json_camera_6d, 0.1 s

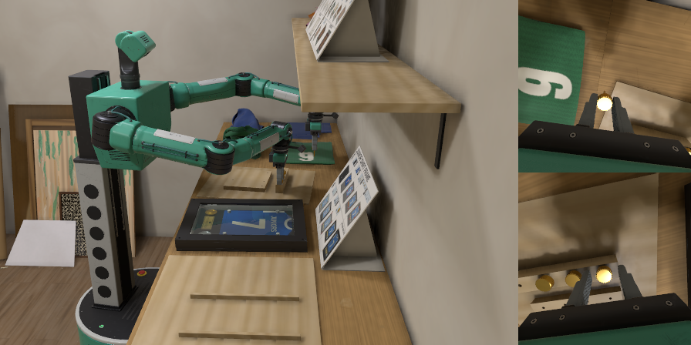R 87 28 2062, 0 93 36, -17 36 -92, 44. L 253 -118 2284, 1 93 36, -5 36 -93, 24. Base. Camera 831, -1 -93 -36
{"right": {"position": [0.087, 0.028, 2.062], "rotation": [0.985, 0.058, -0.160, -0.170, 0.357, -0.918], "gripper": 0.044}, "left": {"position": [0.253, -0.118, 2.284], "rotation": [0.999, 0.010, -0.048, -0.048, 0.358, -0.933], "gripper": 0.024}, "base": [0.000, 0.000, 0.000]}

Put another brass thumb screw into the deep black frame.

{"right": {"position": [0.087, 0.029, 2.063], "rotation": [0.986, 0.056, -0.160, -0.169, 0.357, -0.919], "gripper": 0.044}, "left": {"position": [0.253, -0.118, 2.285], "rotation": [0.999, 0.010, -0.048, -0.048, 0.357, -0.933], "gripper": 0.000}, "base": [0.000, 0.000, 0.000]}
